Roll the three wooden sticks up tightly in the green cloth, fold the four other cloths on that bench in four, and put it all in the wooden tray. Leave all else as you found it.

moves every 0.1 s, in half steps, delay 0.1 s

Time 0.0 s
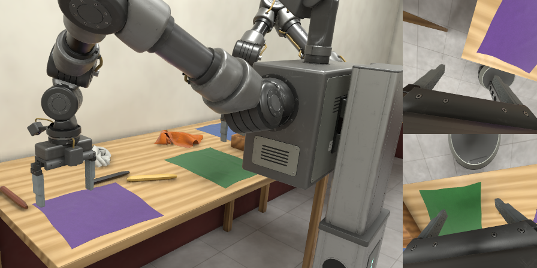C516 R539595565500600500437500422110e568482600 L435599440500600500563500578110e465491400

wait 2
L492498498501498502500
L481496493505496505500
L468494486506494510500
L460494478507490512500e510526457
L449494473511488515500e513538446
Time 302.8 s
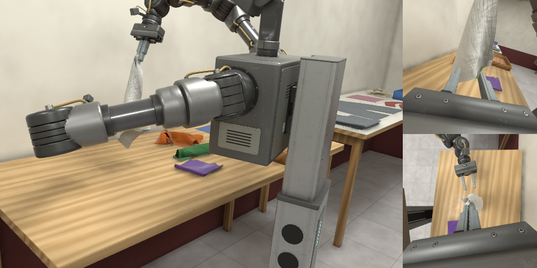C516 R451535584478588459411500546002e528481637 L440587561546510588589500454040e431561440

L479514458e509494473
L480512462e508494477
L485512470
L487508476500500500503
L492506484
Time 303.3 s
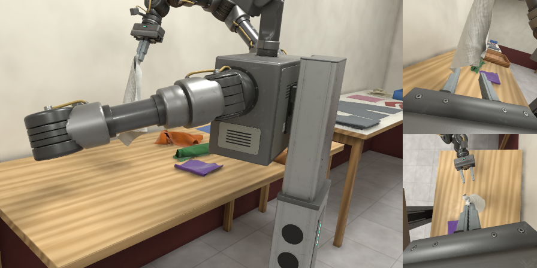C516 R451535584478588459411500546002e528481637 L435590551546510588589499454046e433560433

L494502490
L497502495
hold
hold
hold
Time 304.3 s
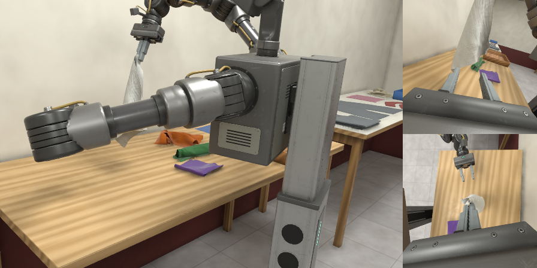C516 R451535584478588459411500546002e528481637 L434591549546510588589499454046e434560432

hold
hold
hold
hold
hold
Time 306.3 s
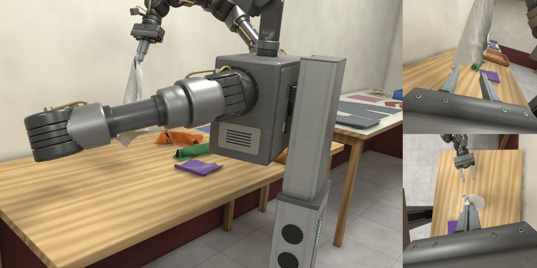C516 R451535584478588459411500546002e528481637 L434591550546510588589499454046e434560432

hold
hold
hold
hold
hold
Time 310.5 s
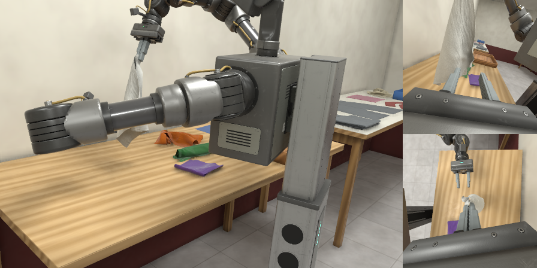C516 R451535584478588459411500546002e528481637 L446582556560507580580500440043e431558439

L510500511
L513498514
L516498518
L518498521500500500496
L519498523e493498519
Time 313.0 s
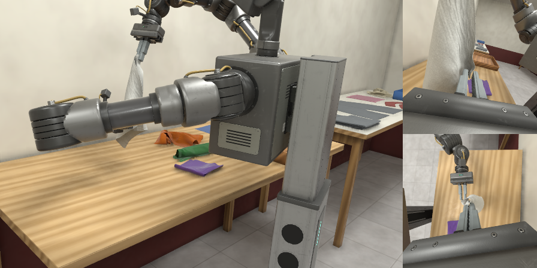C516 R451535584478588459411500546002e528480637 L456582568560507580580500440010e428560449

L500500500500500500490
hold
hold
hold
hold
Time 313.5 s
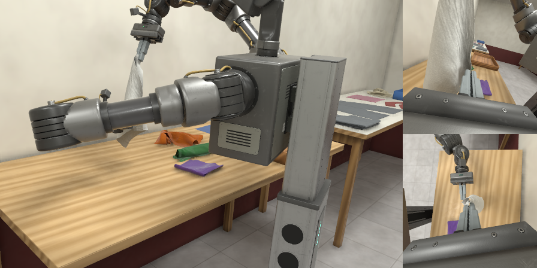C516 R451535584478588459411500546002e528480637 L456582568560507580580500440002e428560449

hold
hold
hold
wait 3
R501502502 L499498498498500501500
R501504502 L496496493495498505500
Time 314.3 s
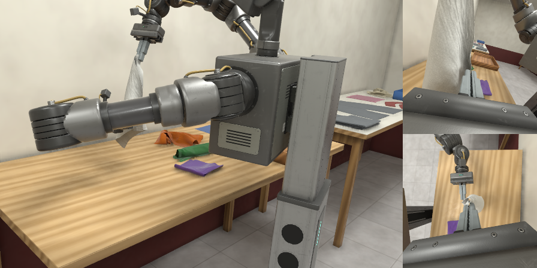C516 R451535584478588459411500546002e528480637 L456582568560507580580500440002e428560449

R503508505502500499500 L490494489490498508500
R503512505 L485492484485496511500
R505516505505500497500 L480490481480496514500
R504518507505500497500 L477488478478496515500
R506520508507500498500 L475486475476496515500
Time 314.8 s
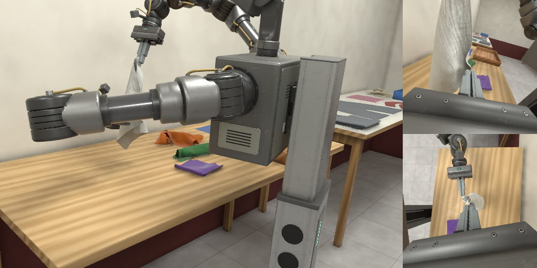C516 R452537585479589460411500546002e528481637 L453580565557519580581500442002e428553446

R506520510505500497500 L475486475475494517500
R504520509505500497500 L475488475475494517500
R504518507505500497500 L475488475475496517500
R504520507507500498500 L475488477476496515500
R504520507 L477486478477496517500e504436501
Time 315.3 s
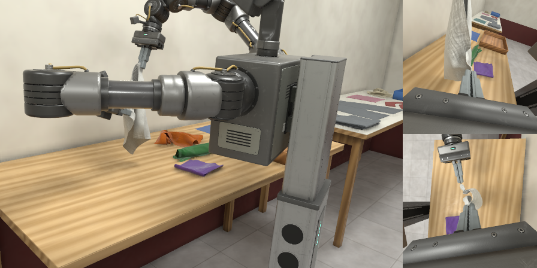C516 R453542587481592464411500547002e527481637 L447577559550543576584499446002e428539443

R504520507505500497500 L478484480477494517500e505438505
R506520510505500497500 L480484481475496517500
R504520507505500497500 L481484483474496514500
R504520507505500497500 L481482485474496514500
R502518507505500497500 L482480487476498515500
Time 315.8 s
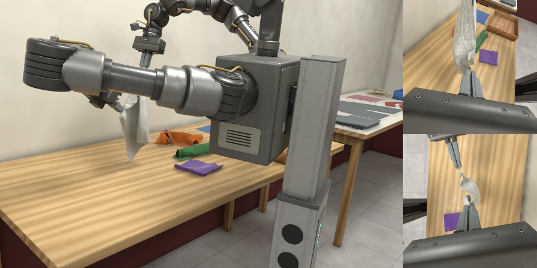C516 R454548589484594469412500547002e526482637 L441573553538565565586500449002e429522445

R502520507505500497500 L484480488476498515500
R505520505504500499500 L486480488474498514500
R505520505504500499500 L486480488474498514500
R505520505505500497500 L488478489473498516500
R502520507505500497500 L488478491473498516500
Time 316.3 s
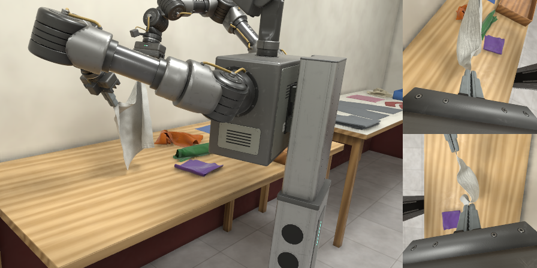C516 R455553590486595473412500547002e524483636 L437568550528582549587500451002e431508454

R503518505505500497500 L486478490474498514500
R503520505505500497500 L486480488476498513500
R503520505505500497500 L486480488476498513500e524444543
R503518505504500499500 L488484489478498513500
R503514505504500499500 L492486492481498512500
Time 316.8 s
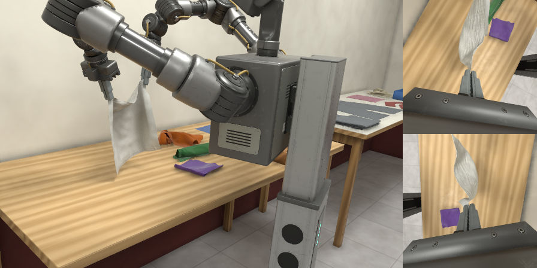C516 R455558592488596476412500547002e523484636 L434563548518593533588500452002e435497463

R503510503 L493488494485498509500
R501506502 L495492497490498506500
R500504500 L497496497
R500502500 L498498500498500501500
hold
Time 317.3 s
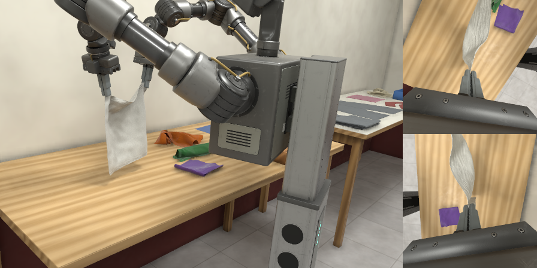C516 R456560593488597478412500547002e522485636 L432560546511597522589500454002e439490469

hold
hold
hold
hold
hold
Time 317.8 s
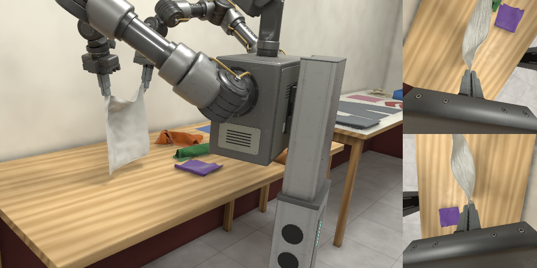C516 R456560593488597478412500547002e522485636 L432560546511597522588500453002e439490470

hold
hold
hold
hold
hold
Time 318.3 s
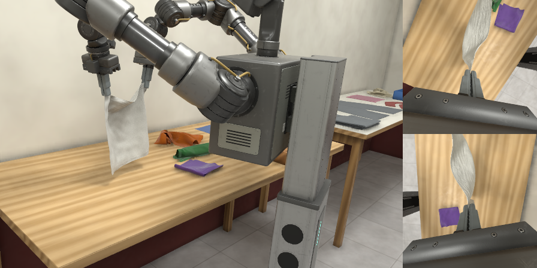C516 R456560593488597478412500547002e522485636 L432560546511597522588500453002e439490470

hold
hold
hold
hold
hold
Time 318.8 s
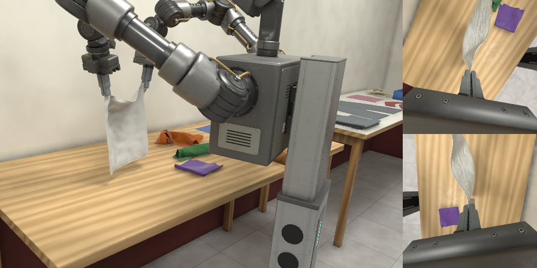C516 R456560593488597478412500547002e522485636 L432560546511597522588500453002e439490470

hold
hold
hold
hold
hold
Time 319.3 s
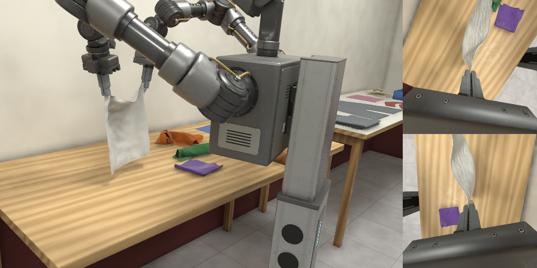C516 R456560593488597478412500547002e522485636 L432560546511597522588500453002e439490470

hold
hold
hold
hold
hold
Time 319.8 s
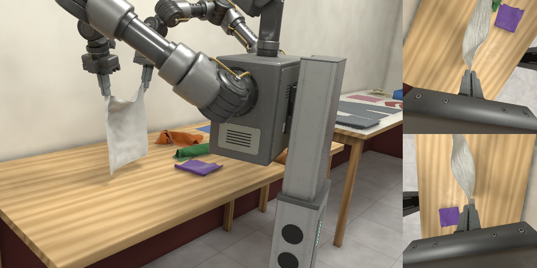C516 R456560593488597478412500547002e522485636 L432560546511597522588500453002e439490470

hold
R502500499 L502500499
R507500498502498499500 L505500495
R511502497 L508502492
R515502496502500499500 L513502489498500501500
R520504495 L516504485
R524504494502500499500 L518504486498500501500
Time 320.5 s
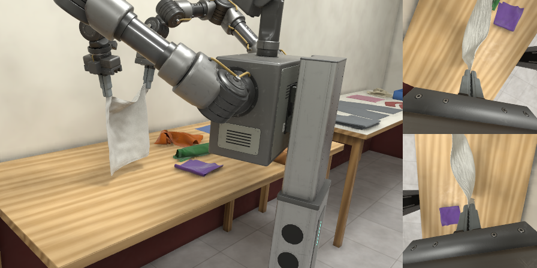C516 R458561592489597480411500547002e522484636 L434561545511597521588500453002e439490468

R526506494 L520506484498500501500
R525506492502500499500 L520504484496500501500
R525506492502500499500 L521504482
R524504494502500499500e509490498 L520504484498500501500
R524504494502500499500 L520506484498500501500
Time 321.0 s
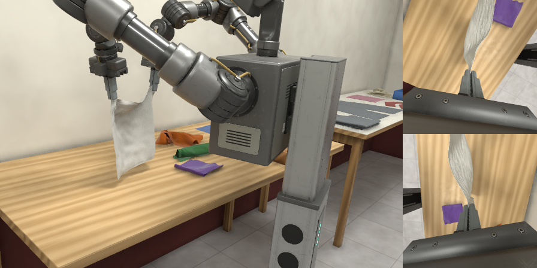C516 R464562590490598482411500547002e524484637 L439562541509598519588500453002e439490466

R525504492502500499500 L520506484498500501500
R522504493502500499500 L518506486498500501500
R520504495502500499500 L515504487498500501500
R518504494502500499500 L513502489
R514504495 L513502491498500500500
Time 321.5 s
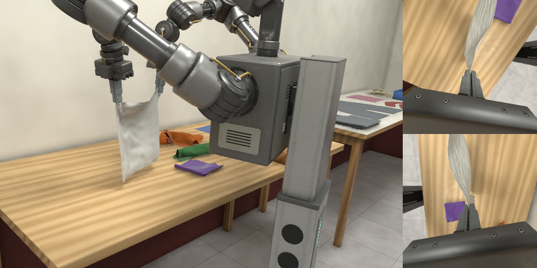C516 R470563588491598484412500547002e526482637 L443564537508598517588501453002e439490463

R509502496 L508502494
L505502497
R502500500 L502500499
R502500500
hold
hold
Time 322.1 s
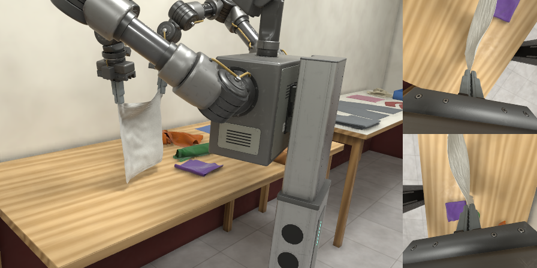C516 R472564588491598484412500547002e527482638 L445564536508598516588500453002e439490462

hold
hold
hold
hold
hold
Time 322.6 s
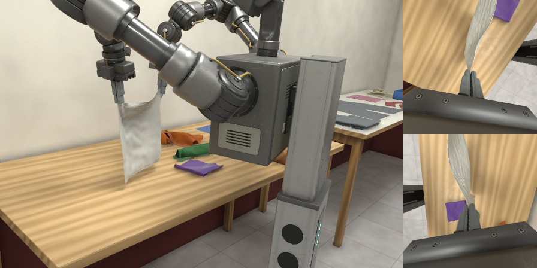C516 R472564588491598484412500547002e527482638 L445564536508598516588500453002e439490462

hold
hold
hold
hold
hold
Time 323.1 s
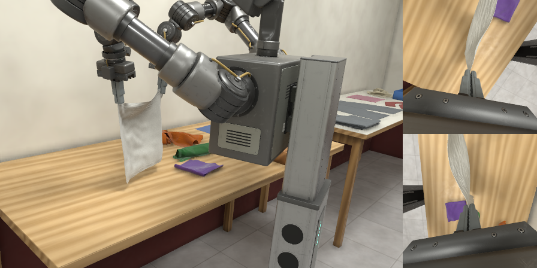C516 R472564588491598484412500547002e527482638 L445564536508598516588500453002e439490462

hold
hold
hold
hold
hold
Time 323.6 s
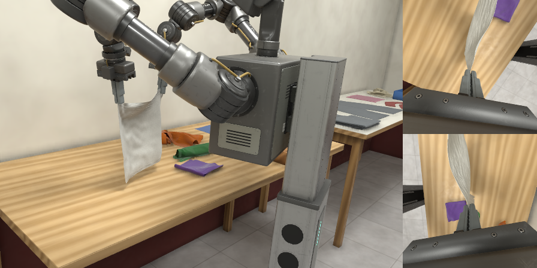C516 R472564588491598484412500547002e527482638 L445564536508598516588500453002e439490462

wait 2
R504502501 L500502498
R506508501 L503506495
R510516502 L504516491
R511522505 L503524488e498506493
R502528509 L493530494e494510501
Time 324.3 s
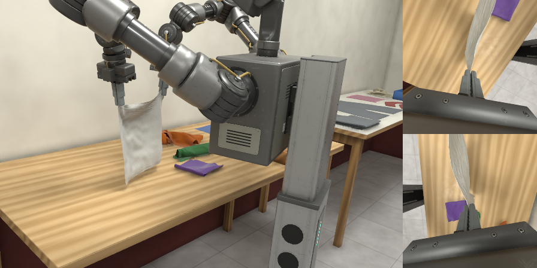C516 R473566588491598484412500547002e527483639 L445566535508598516588500453002e439491461

R489532512 L483532502
R478530515 L475530510
R471526518 L470526515
R469520517 L469520517
R467516517 L467516517500500502500
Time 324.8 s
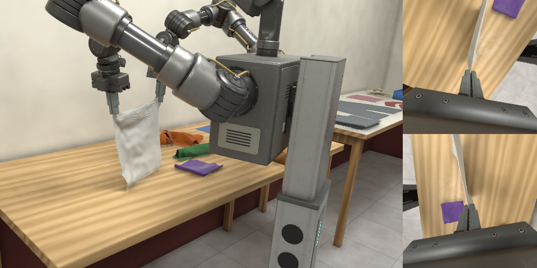C516 R469573592492598484412500547002e524487640 L440573536509598516588500453002e436494463

R467514519502500500500 L467514519
R467516519 L467516519
R467520517 L467518517
R467520517 L468522515
R469522517 L470522515
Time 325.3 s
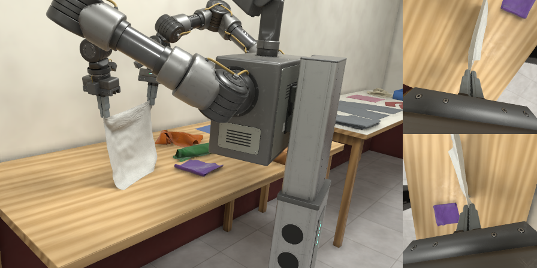C516 R461578596492598485412500547002e519491639 L432578541508598515588500453002e434498468

R471524516 L471524516
R471524516 L471524516
R470526515 L469524517
R470524515 L470524515
R470524515 L471526516
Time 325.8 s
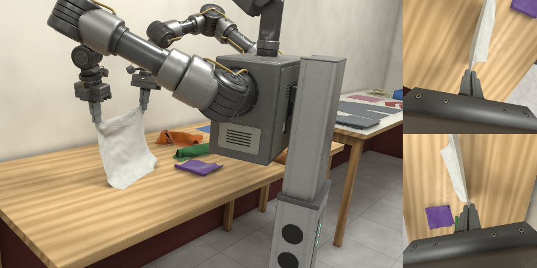C516 R453584600492598485412500547002e514496637 L424584545508598515588500453002e432502474

R471524516 L471526516e498512524
R471526516 L471526516
R471526516 L471524516
R471524516 L471524516
R471526516 L470526515
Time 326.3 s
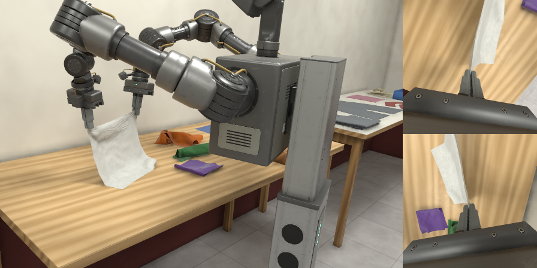C516 R445591604492598485412500547002e508502635 L416591549508598515588500453002e431507481

R472526514 L471524516
R471526516 L471524516
R471526516 L471526516
R472524514 L472526514
R472524514 L472526514
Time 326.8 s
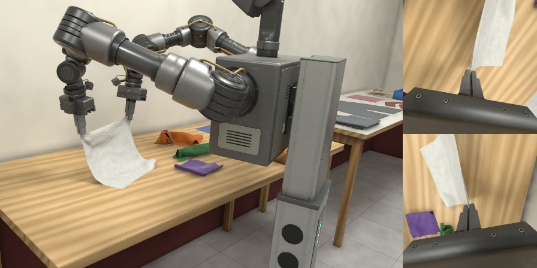C516 R437597608492598485412500547002e503508631 L408598553508598515588500453002e430512488

R472524514 L474522514
R474522512 L476520513
R481518512 L481518512
R485512509 L484514508
R490508506 L490510506
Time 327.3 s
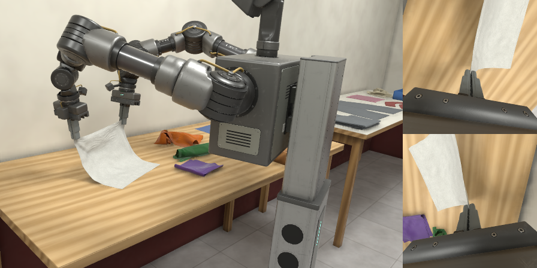C516 R432602611492598485412500547002e499513628 L403602556508598516588500453002e430516493

R493506502 L493506502
hold
hold
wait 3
R501498502
hold
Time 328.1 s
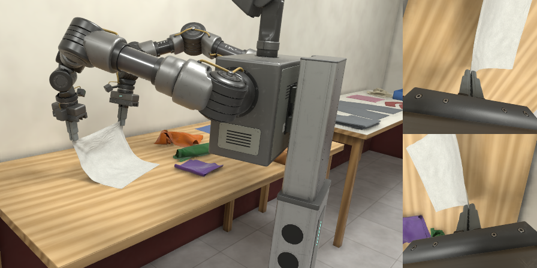C516 R431603611492598485412500547002e498515627 L402603556508598516588500453002e430517495

hold
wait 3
R502502499 L504500501
R506502499500498500500 L506502499500498500500
R513506499500498502500 L513504497501498502500
R517506498501498502500 L519506496501498502500
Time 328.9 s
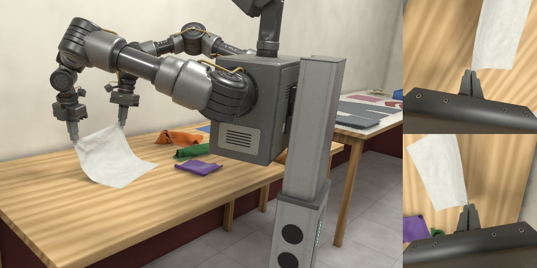C516 R431604612492598485411500546002e499515628 L402604556508598516589500454002e430517494

R521510497503498505500 L526508496501498502500
R524510496503496505500 L528508495501498502500
R526512496501496504500 L529510493503496505500
R526510494503496505500 L528510495503496505500e496496476
R526510494502496507500 L527510492503496505500
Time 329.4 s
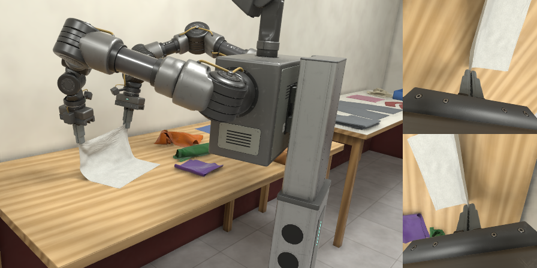C516 R436606611489598486410496544002e502514634 L408606555504598517589504456002e429518488

R525508492504498509500 L527508492502498507500
R525510492504498509500e516492518 L527508490504498507500
R523508489504498509500 L527508490504498507500
R523508489504498509500 L526508488504498509500
R521508489506498510500 L526508488504498509500
